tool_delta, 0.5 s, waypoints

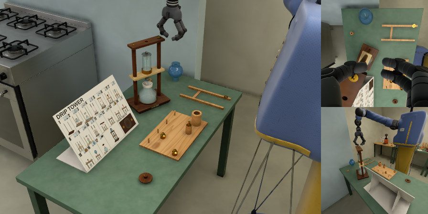R 55 748 1732, -3 100 3, 83 4 -55, 31, tips 0 -27 159, 15 26 160, -15 26 160. Base. Camera 1136, 0 57 82, 100 0 0

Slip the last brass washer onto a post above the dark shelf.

R572627641497499497500t500500500i500500500m500500500 B500500500
